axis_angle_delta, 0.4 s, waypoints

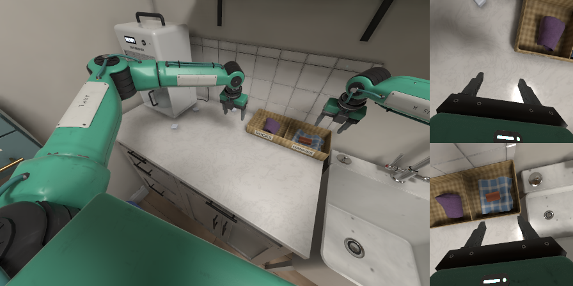R 733 -227 188, 26 -4 -96, -18 -98 -1, 73. L 707 164 163, 25 -5 -97, -18 -98 0, 80. Base. Head 22 46. Camera 132 30 576, 64 26 -72, 37 -93 0

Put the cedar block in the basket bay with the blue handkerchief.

done
